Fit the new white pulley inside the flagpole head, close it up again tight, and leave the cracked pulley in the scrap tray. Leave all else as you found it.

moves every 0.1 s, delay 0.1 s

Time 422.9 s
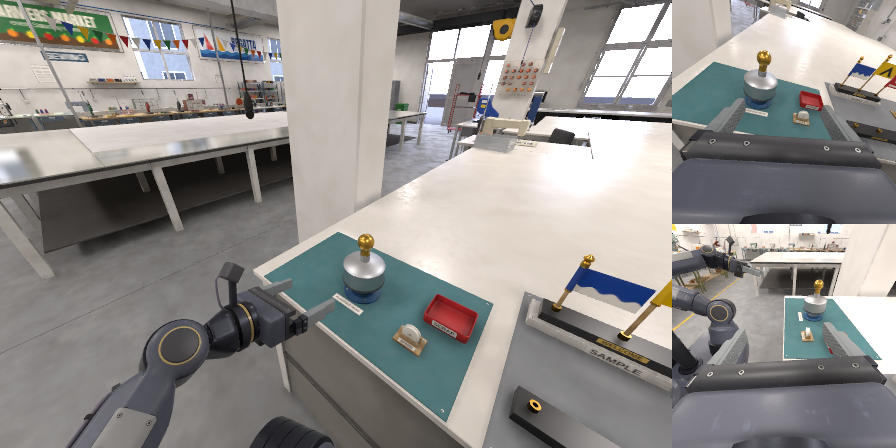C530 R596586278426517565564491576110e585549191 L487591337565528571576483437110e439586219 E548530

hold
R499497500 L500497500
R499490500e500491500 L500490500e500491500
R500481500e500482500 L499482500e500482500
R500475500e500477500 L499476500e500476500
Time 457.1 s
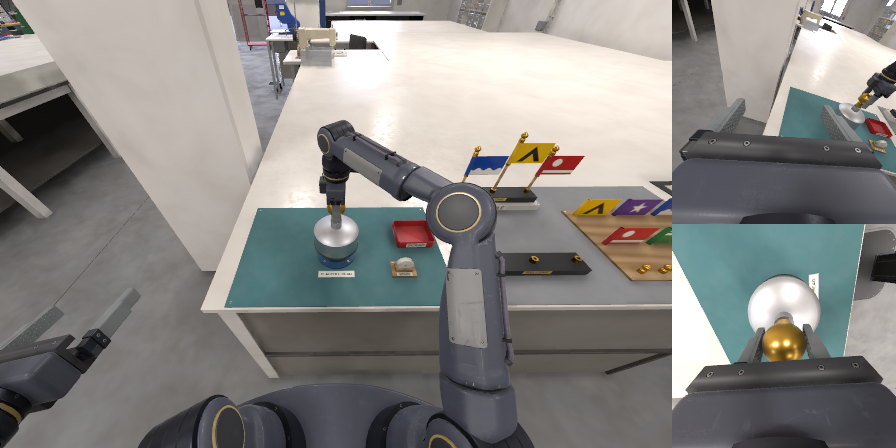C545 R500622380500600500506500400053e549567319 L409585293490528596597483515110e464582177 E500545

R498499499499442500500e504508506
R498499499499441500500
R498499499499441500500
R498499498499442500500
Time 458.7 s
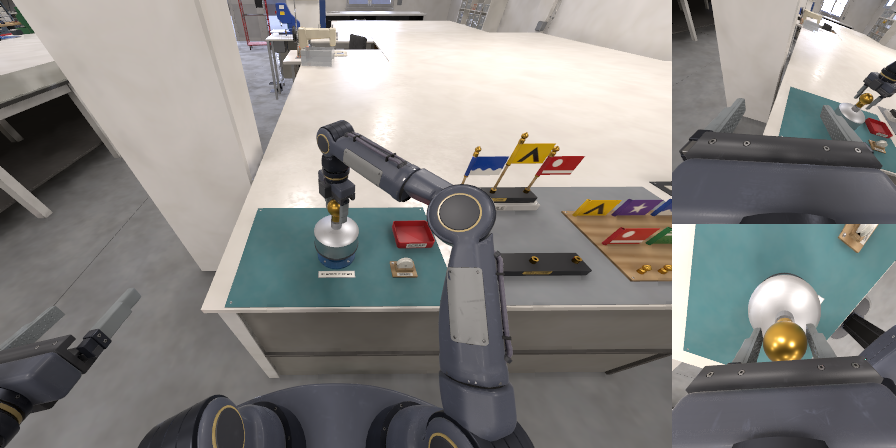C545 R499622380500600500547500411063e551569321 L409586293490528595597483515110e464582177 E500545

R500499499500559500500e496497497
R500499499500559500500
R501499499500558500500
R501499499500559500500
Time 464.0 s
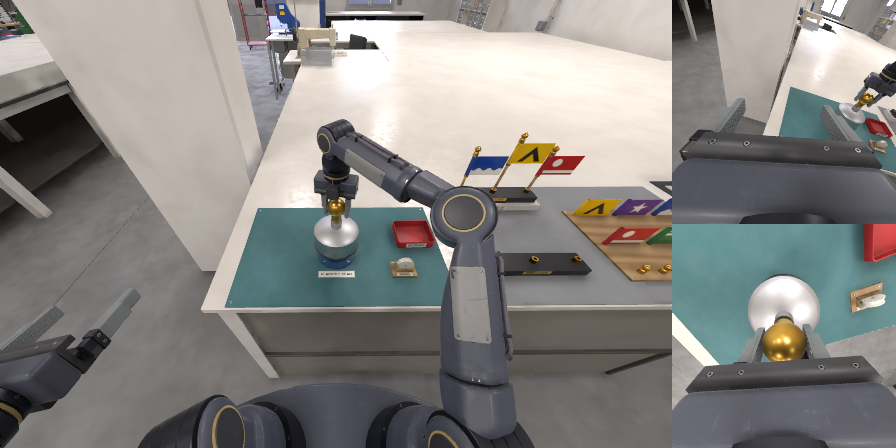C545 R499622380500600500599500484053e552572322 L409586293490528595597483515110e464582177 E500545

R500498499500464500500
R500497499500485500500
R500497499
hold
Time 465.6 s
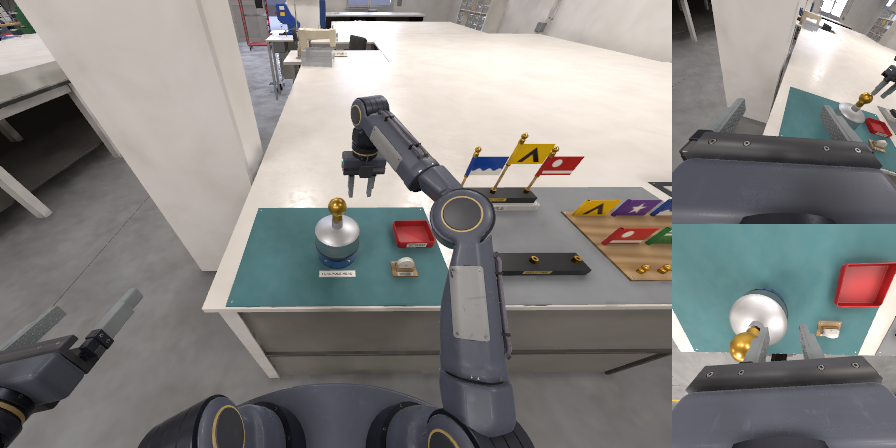C545 R519613391497600498600503506043e553574324 L410585293490528596597483515110e465583177 E500545

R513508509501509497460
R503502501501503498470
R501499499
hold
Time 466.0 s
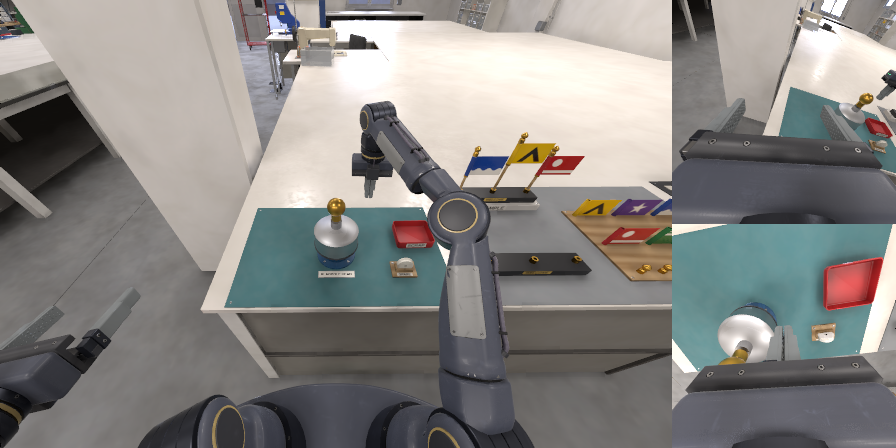C545 R524617395500600499600500495000e554577325 L409586293490528596597483515110e464582177 E500545

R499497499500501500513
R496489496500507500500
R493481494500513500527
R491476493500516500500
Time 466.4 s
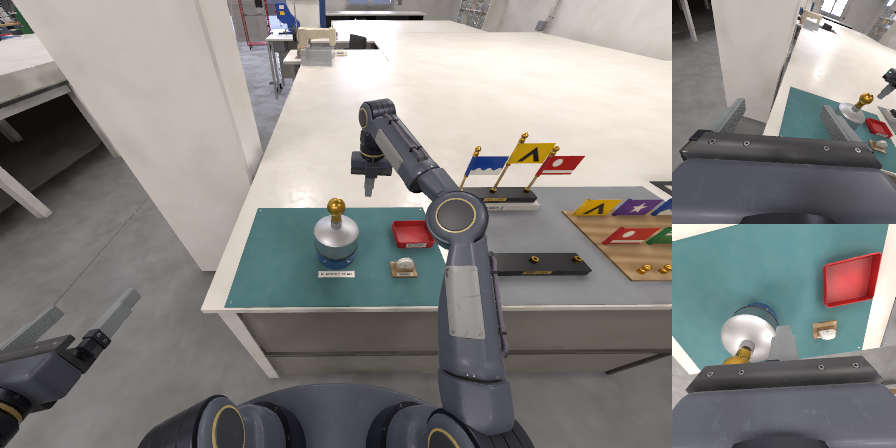C545 R524614394500600499599500488005e553576325 L409586293490528595597483515110e464582177 E500545

R489477493500518500527
R488481492500518500500
R487484490500518500511
R486488489501518500500
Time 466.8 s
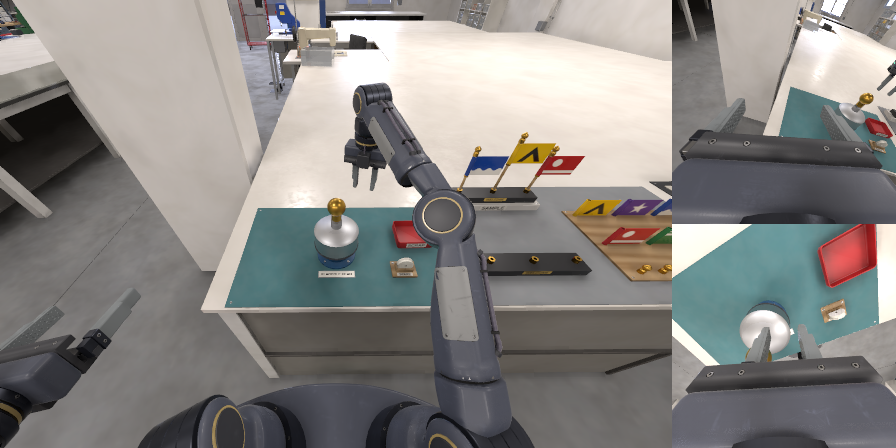C545 R519606392500600499593500464046e546574324 L409586293490528595597483515110e464582177 E500545

R484491489500518500508
R483495488500518500500
R482498488500518500508
R482499487500518500500
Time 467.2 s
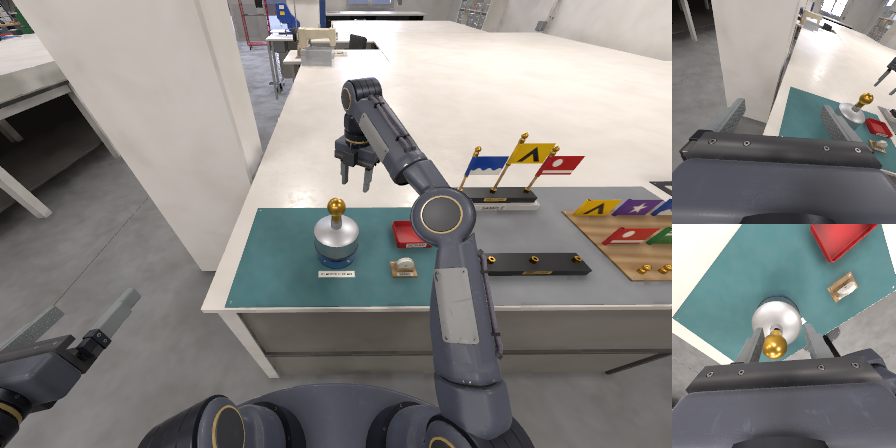C545 R512603387500600500581500441064e544571322 L409586293490528595597483515110e464582177 E500545

R481499487500518500508
R480500487500518500500
R481500488500518500505
R485500489500515500500
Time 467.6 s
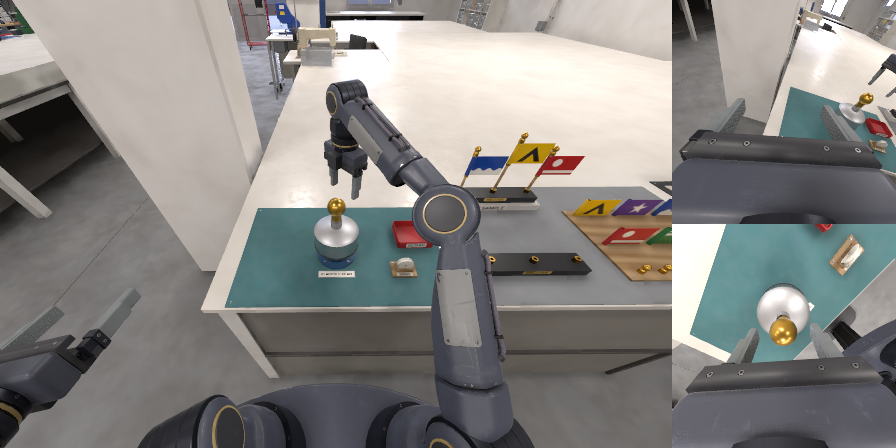C545 R504603383500600500563500422079e544568320 L409586293490528595597483515110e464582177 E500545

R489500492500511500500
R493500494500507500500
R496499496500504500500
R499499498
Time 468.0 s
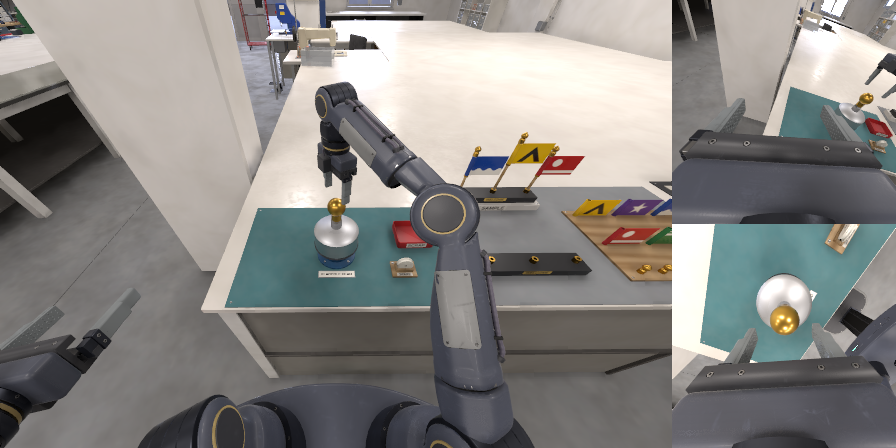C545 R500603380500600500551500414079e543567319 L409586293490528595597483515110e464582177 E500545

hold
hold
hold
R501509499
R501520499500500500493
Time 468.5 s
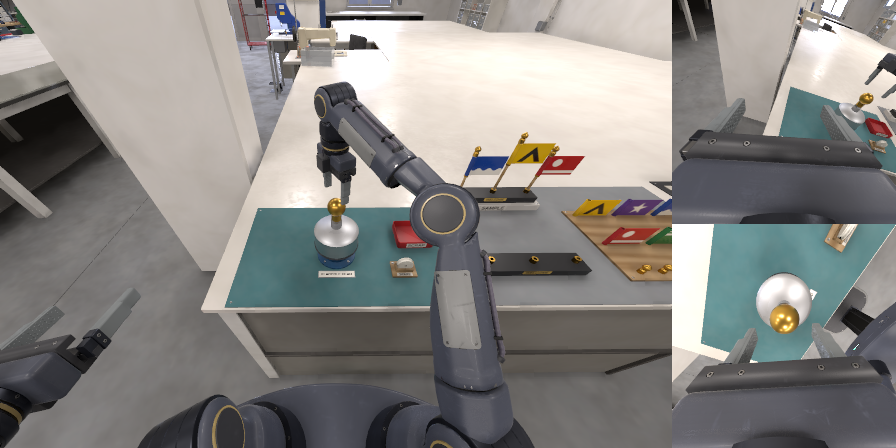C545 R499604380500600500550499414079e543567319 L409586293490528596597483515110e464582177 E500545

R501530499e518504504
R500534499501500501489e518505505
R500530499e513505505
R500523499500500500500
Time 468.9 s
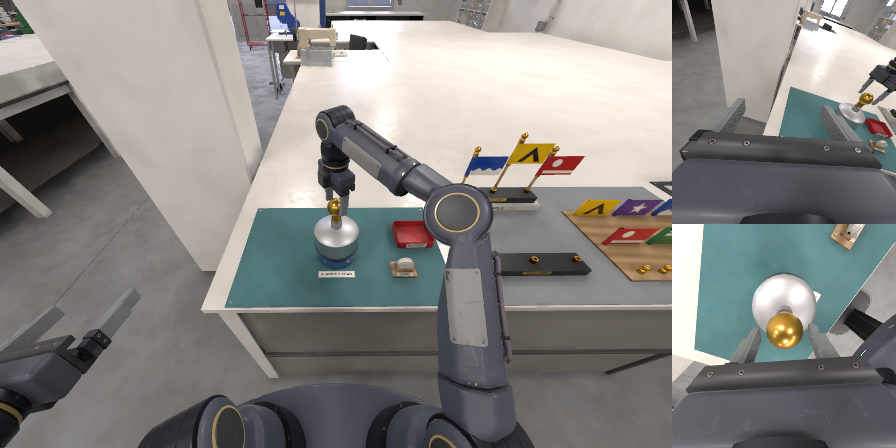C545 R499617380500600500550500414068e550569320 L409585293490528596597483515110e464582177 E500545

R500514499
R501509499
R501503499
R500501499500500500497
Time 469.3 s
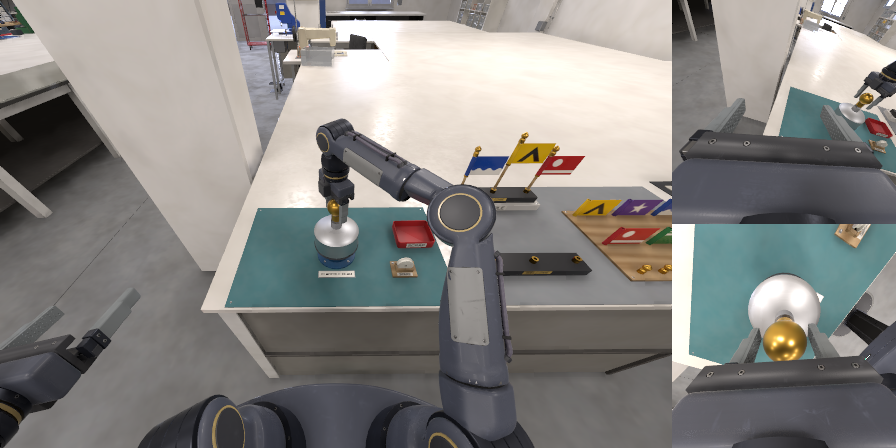C545 R499622380500600500550500414068e551570321 L409585293490528595597483515110e464582177 E500545

R500499499500500500497
hold
hold
R501499499500500500460
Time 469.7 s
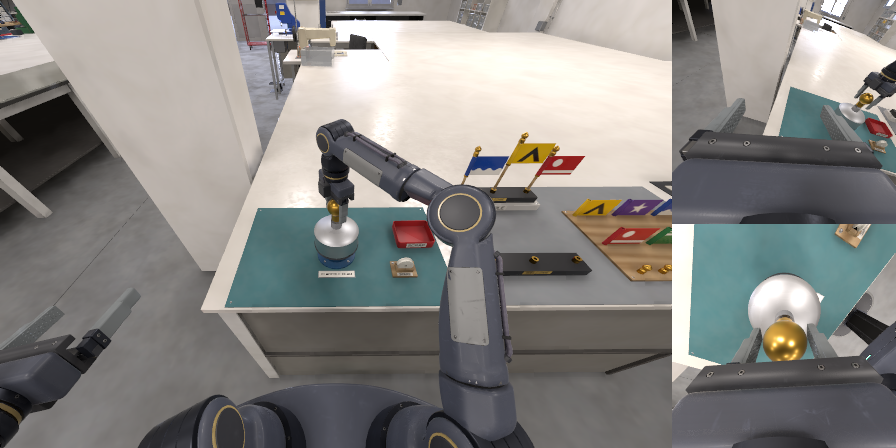C545 R499622380500600500550500414065e551570321 L409585293490528595597483515110e464582177 E500545

R501499499500500500460
R500499500501500501460
R500499500501500501490
R500499500500497500490
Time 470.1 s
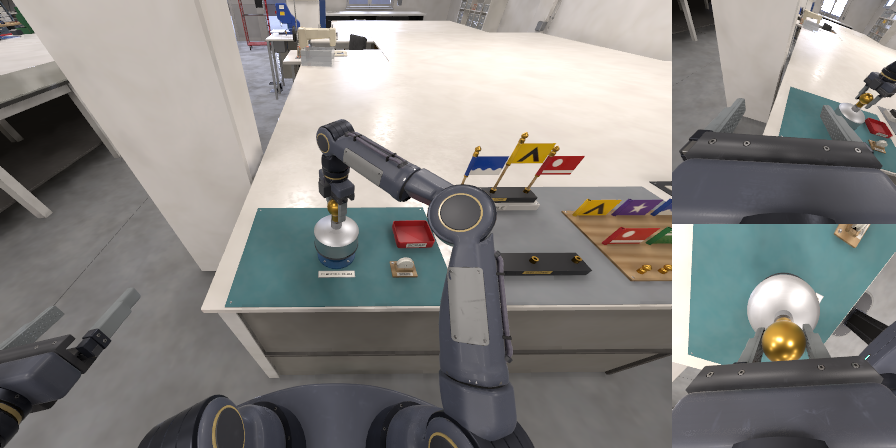C545 R500622379500600500550499414053e551570321 L409585293490528596597483515110e464582177 E500545

R500499500501480500490
R500499500501462501500
R500499500500453501500
R500499501500450501500
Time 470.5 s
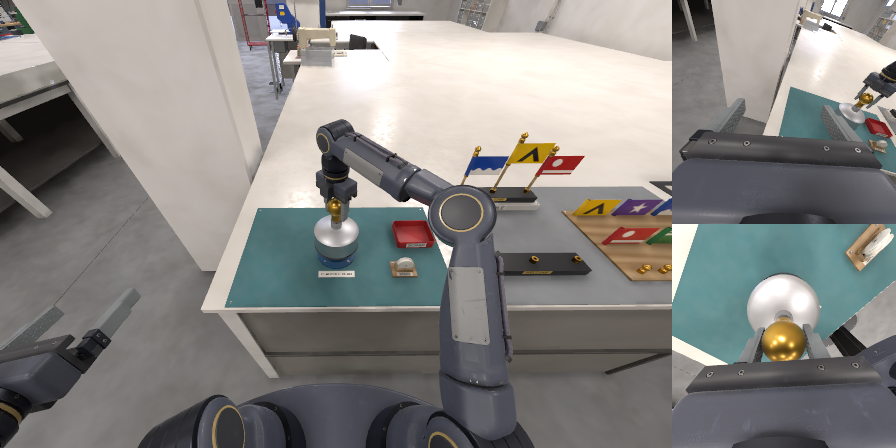C545 R500622379500600500577499436053e551570322 L409585293490528596597483515110e464582177 E500545

R500499501500450501500
R500499501501450501500e504507506
R499500500500450500500
R499500500501453500500
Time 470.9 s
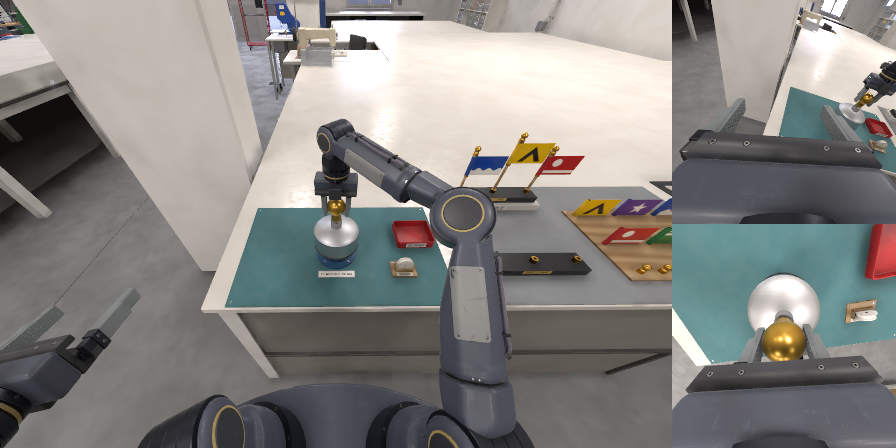C545 R500621380500600500599500511053e552573324 L409585293490528596597483515110e464582177 E500545

R499498500500470501500
R499497500
hold
R499498499501500500500
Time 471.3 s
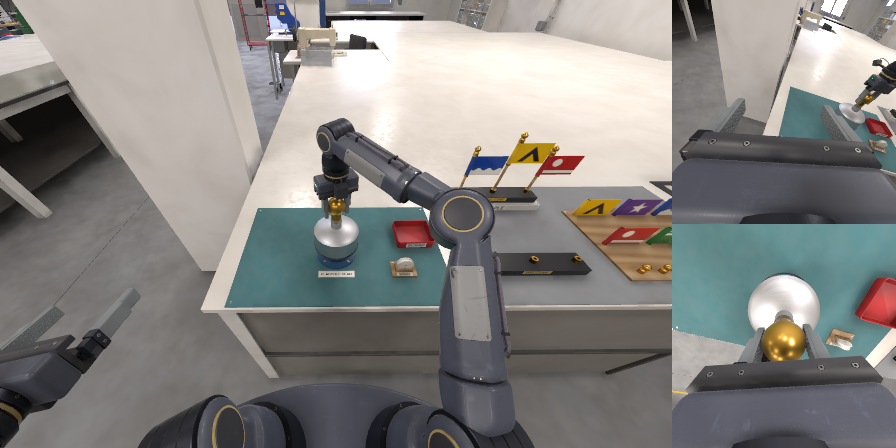C545 R499621380500600499593500537053e552574324 L409585293490528595597483515110e464582177 E500545

hold
hold
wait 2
R500493499 L500500499500500500460
R500487499 L500500499500500500460
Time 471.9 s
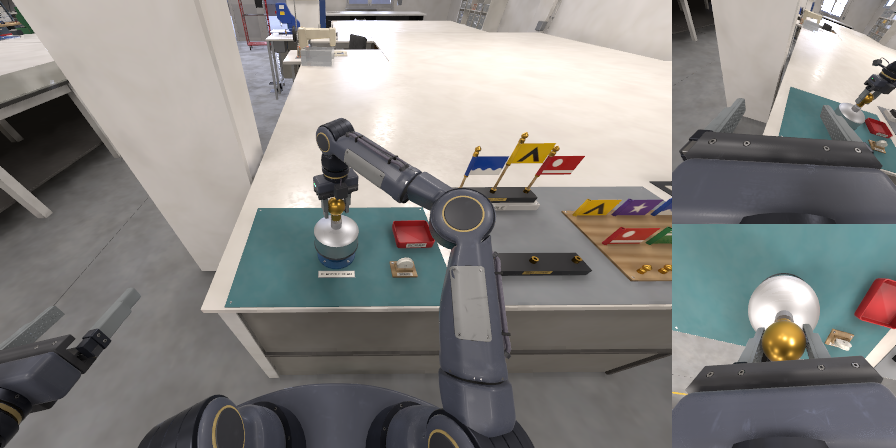C545 R499621380500600500593500537053e552574324 L409585293490528595597483515110e464582177 E500545

R500479499 L500499499500500500460
R502476500500502500500
R513480507500506500500 L500499499500500500465
R526489514500511500500
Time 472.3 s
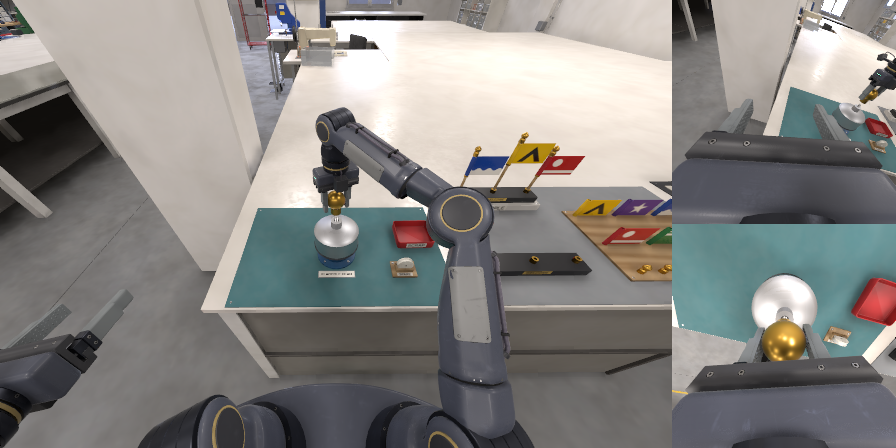C545 R500614380500600500593500536053e550572323 L409585293490528595597483515080e464582177 E500545

R536498521500516500500 L501500499
R541503524500519500500
R541508524500519500500
R539510522501519500500
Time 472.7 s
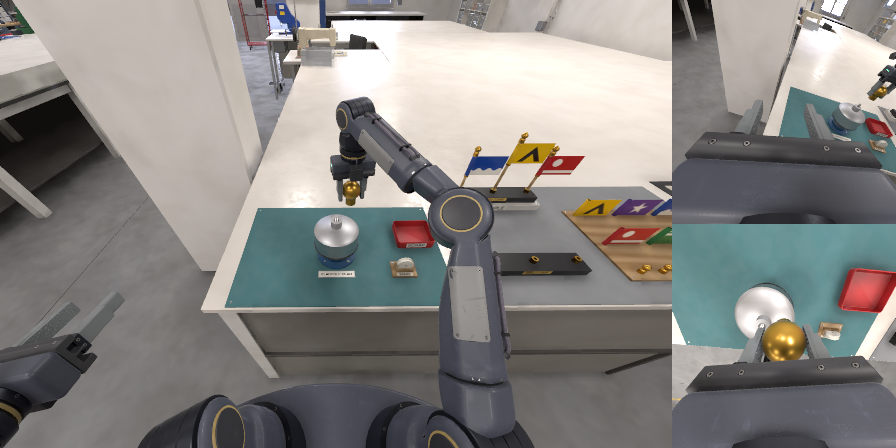C545 R514613389500600500599500513053e553574324 L409586293490528595597483515060e464582177 E500545

R536516520501519499500
R531522518500519500500 L500498500
R526532515500519500500 L496494510
R521539512500519500500e518517507 L492488523501499501500
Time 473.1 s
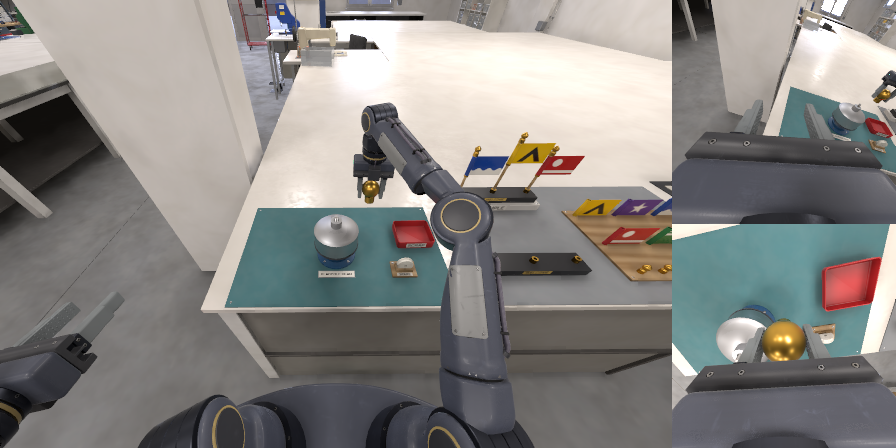C545 R527619397500600500599500489053e556578326 L409585293490528595597483515060e464582177 E500545

R515546508500519499500e520518506 L490483537
R511550506500518500500 L491478546502499501500
R508551505501517500500 L496478550504500501500
R508549504501516500500 L503477551505501501500
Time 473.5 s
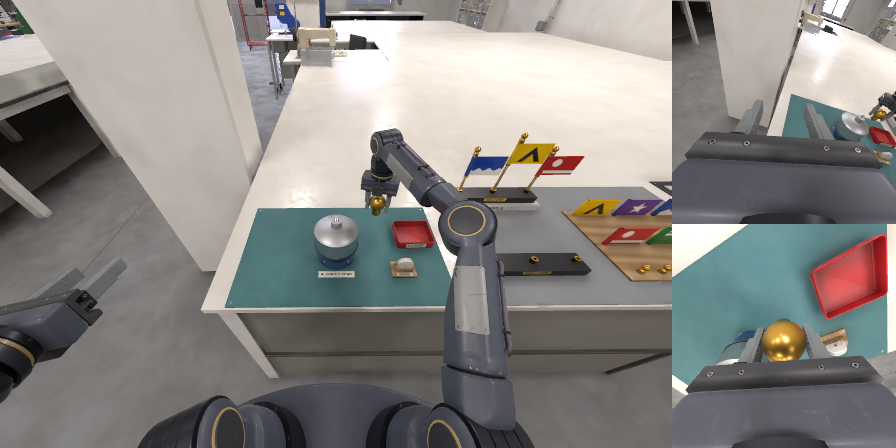C545 R534641401500600500592500460053e565587329 L405578310489527596597484516060e448565187 E500545

R506541502500511500500 L510478551506502501500
R504533500500507500500 L515479551506502501500
R501526500500504500500 L520482549507503500500
R501522499 L525483548507504499500
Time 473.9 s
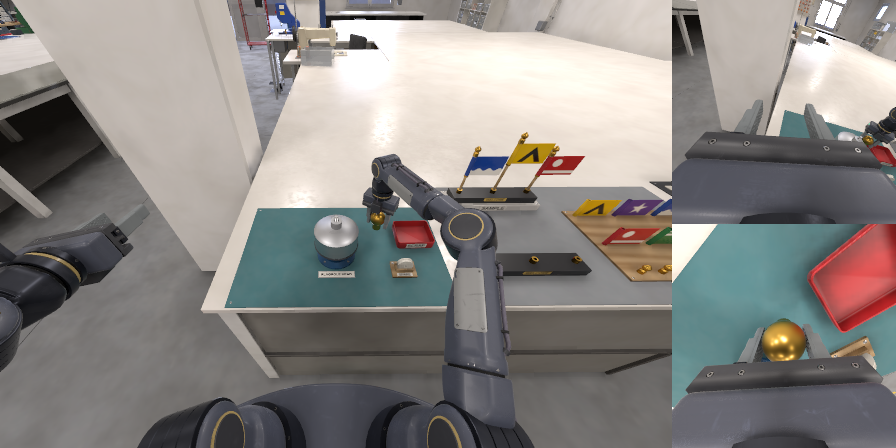C545 R536656402500600500585500447053e567592330 L409571329491520597598484513060e437555197 E500545

R501517499 L530485548507504499500
R501510499500500500519 L532488545506503498500
R501504499 L537490543505504498500
L539493541505504497500e486484548
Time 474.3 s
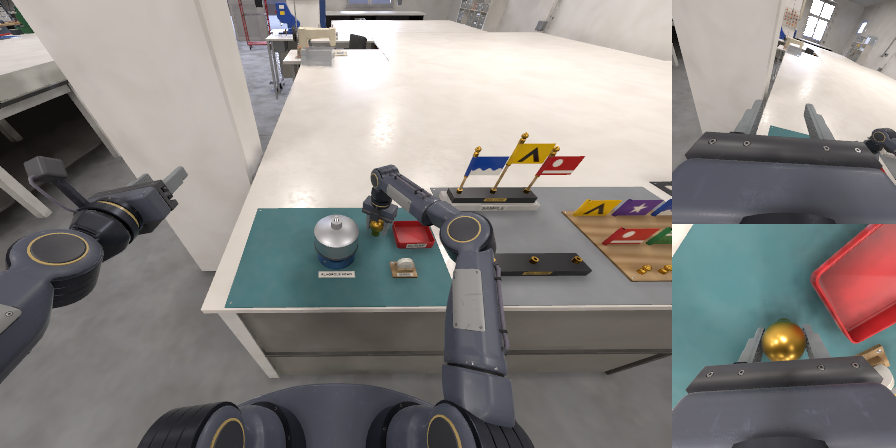C545 R537664402500600500584500446053e568595331 L422565352497511599598481505060e422546218 E500545

L541497538504503497500e493486549
L544501537503502496500
R500499499 L546505533502501496500
L547509531501501496500
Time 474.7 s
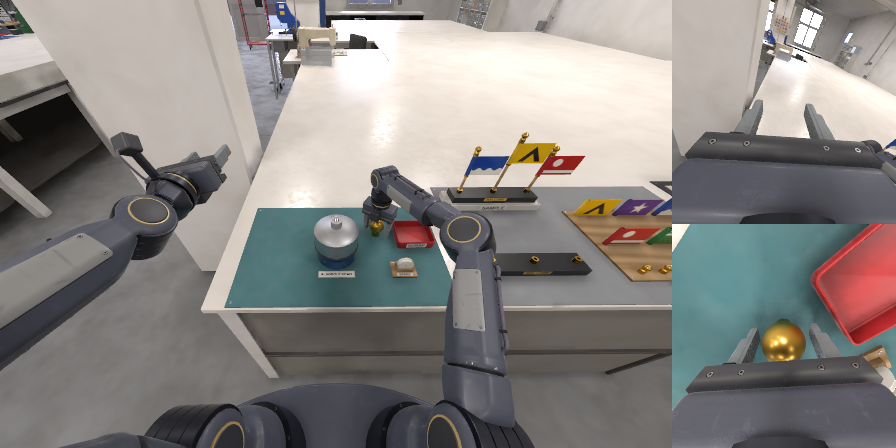C545 R537664402500600500584500446072e568595331 L437564366501507600597477501060e420541233 E500545

L548515527499501497500
L548520523497500498500
L548525518495498498500
R500497499 L547529514494498499500
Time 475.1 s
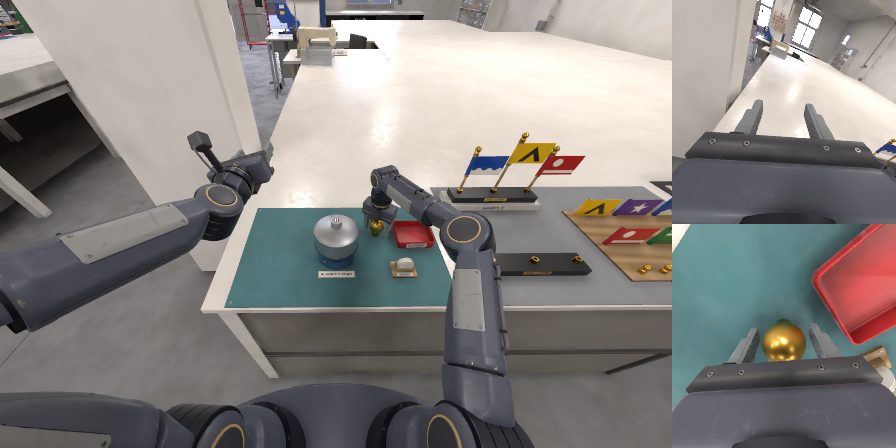C545 R537664402500600500584500446072e568595331 L456570378502508600596472501060e420539254 E500545

R500487499 L545534509492497500500
R500474498 L542537504490497501500
R501460498 L541541498488497503500
R504453495500502500500 L539544494487497504500
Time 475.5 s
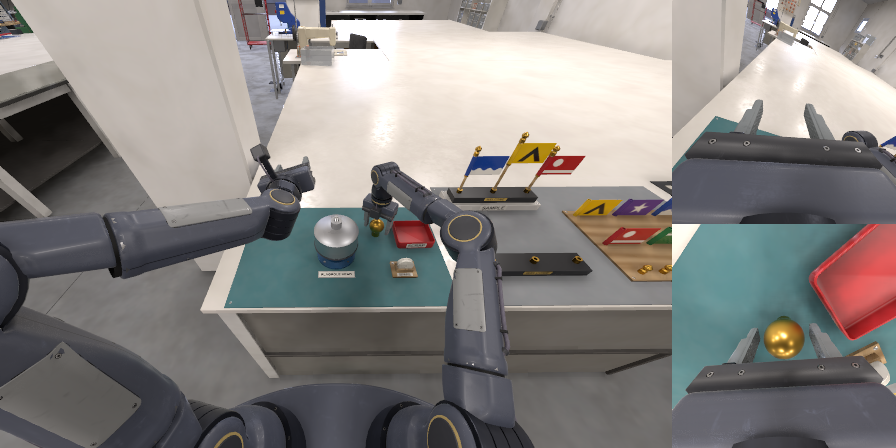C545 R537659402500600500584500446072e567593330 L475584383497520598596472508060e426540274 E500545

R512461487500508500500 L535545489487497506500
R521471478500514500500e526478483 L534547485485497507500
R527482473500517500500 L531546480484498508500
R528485471500518500500 L529545477484498508500
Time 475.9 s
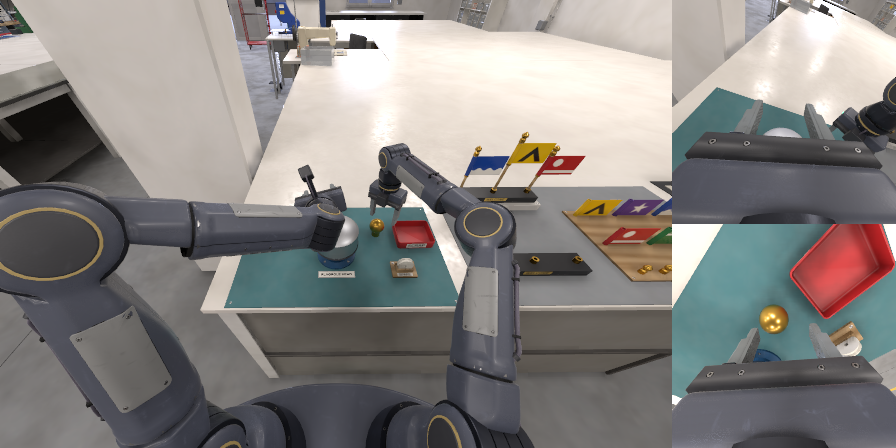C545 R541644397500600500578500437072e572583325 L490603379491538592597483517060e437543288 E500545

R527488471500519500500 L522538478486499507500
R527487471500519500500 L517531481489499506500
R524489475500516500500 L509518488493499504500
R519491479499513500500 L505510493496500502500
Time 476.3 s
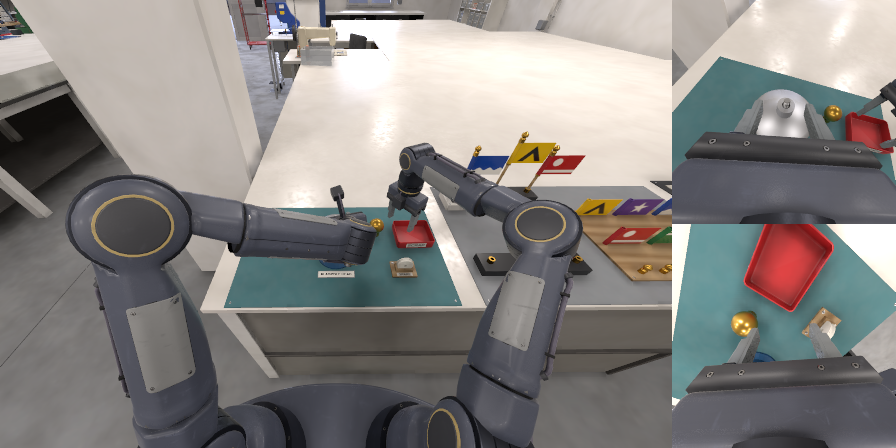C545 R554638385500600501556501417072e586571311 L500620370483555582598498521060e448547297 E500545

R513493485499509500500 L501504497498500501500
R507495491500506500500 L500501498
R503498496
R501499498
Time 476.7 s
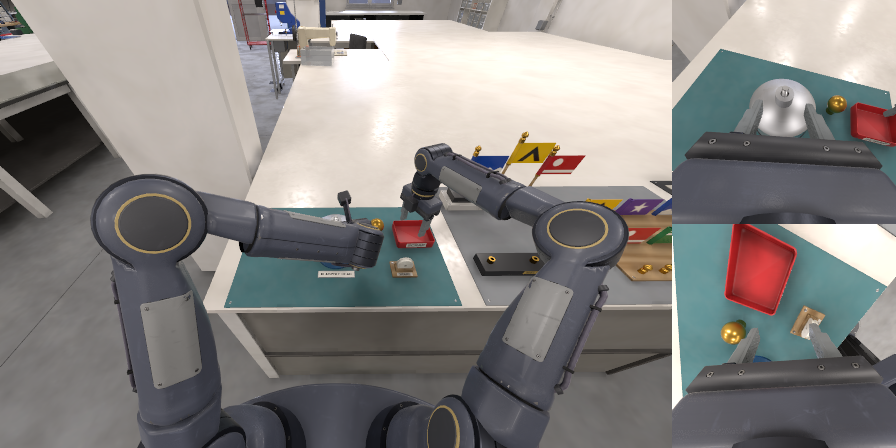C545 R559635380500600500546500411072e588568307 L501622369482557580598500522060e449548298 E500545

hold
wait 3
R498499499 L499499498
hold
R498499499
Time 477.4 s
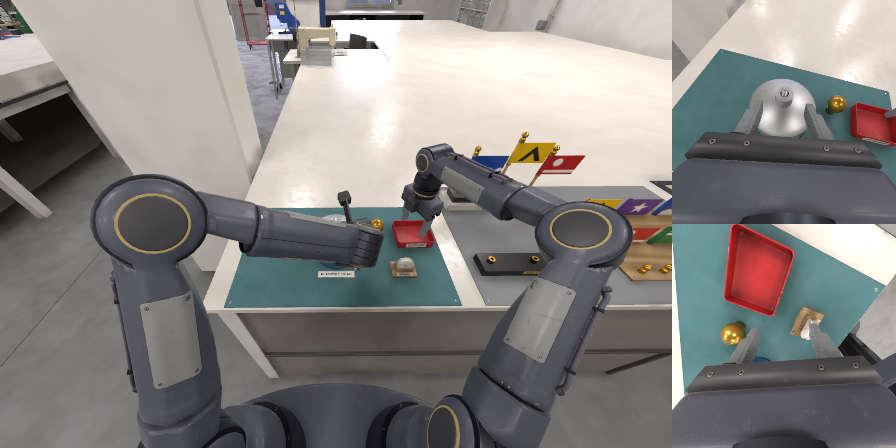C545 R559635380500600500546500411072e588568307 L501622369482557580598500522060e449547298 E500545

L499499499
hold
L499500501500500500494
L497506510
L495513519500500500490
